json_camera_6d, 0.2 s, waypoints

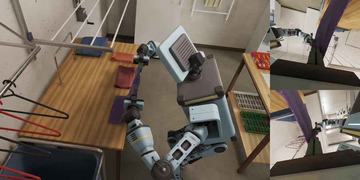R 33 -137 1473, -11 79 -60, 99 12 -3, 4. L 0 30 1304, 8 -54 84, -99 -11 2, 3. Base. Camera 1994, 6 -72 -69
{"right": {"position": [0.033, -0.137, 1.473], "rotation": [-0.042, 0.599, 0.799, 0.993, 0.116, -0.035], "gripper": 0.004}, "left": {"position": [0.000, 0.030, 1.304], "rotation": [-0.084, 0.834, 0.545, -0.993, -0.113, 0.021], "gripper": 0.003}, "base": [0.000, 0.000, 0.000]}

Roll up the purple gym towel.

{"right": {"position": [0.032, -0.137, 1.473], "rotation": [-0.041, 0.600, 0.799, 0.993, 0.114, -0.034], "gripper": 0.006}, "left": {"position": [-0.001, 0.030, 1.304], "rotation": [-0.083, 0.834, 0.545, -0.993, -0.114, 0.024], "gripper": 0.002}, "base": [0.002, 0.000, 0.000]}
